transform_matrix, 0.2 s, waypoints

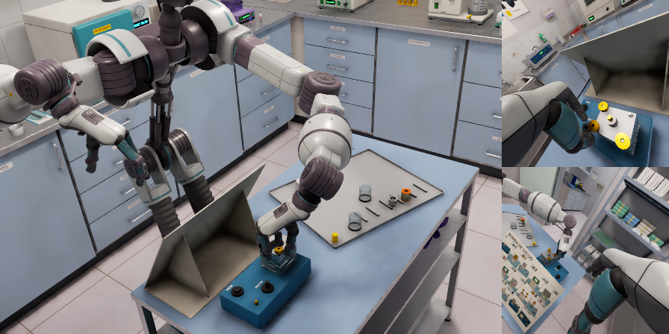R 447 -499 465, -1 1 -100, 94 35 0, 119, tips 21 -14 152, 30 130 154, 6 130 155. L 687 -235 156, -1 0 -100, 57 82 0, 17, tips 22 -32 153, 23 -82 155, 9 -56 79. Base. Camera 1390 -997 1075, -60 60 -53, 74 67 -8
right matrix: -0.350 0.937 -0.006 0.447 0.937 0.350 0.007 -0.499 0.009 -0.003 -1.000 0.465; gripper: 0.119; thumb: 0.021 -0.014 0.152; index: 0.030 0.130 0.154; middle: 0.006 0.130 0.155
left matrix: -0.820 0.572 -0.008 0.687 0.572 0.820 0.000 -0.235 0.007 -0.004 -1.000 0.156; gripper: 0.017; thumb: 0.022 -0.032 0.153; index: 0.023 -0.082 0.155; middle: 0.009 -0.056 0.079
base: 0.000 0.000 0.000

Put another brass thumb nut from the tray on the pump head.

right matrix: -0.350 0.937 -0.006 0.447 0.937 0.350 0.008 -0.499 0.010 -0.003 -1.000 0.465
left matrix: -0.820 0.572 -0.009 0.701 0.572 0.820 0.001 -0.221 0.007 -0.004 -1.000 0.156; gripper: 0.015; thumb: 0.022 -0.033 0.153; index: 0.023 -0.082 0.154; middle: 0.009 -0.054 0.082
